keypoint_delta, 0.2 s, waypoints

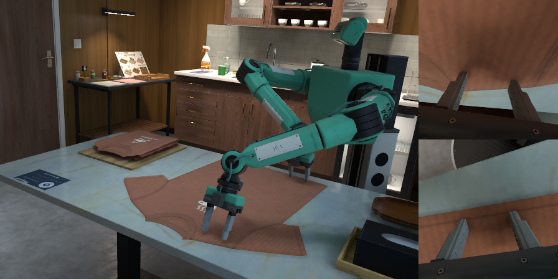R 413 558 1433, 18 95 24, 79 0 -61, 60. L 51 556 948, -23 93 -31, 79 -1 -61, 60. Base. Camera 1338, 2 28 96, 100 -6 0

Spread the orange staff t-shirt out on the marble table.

R500502500 L500502500 B500500500
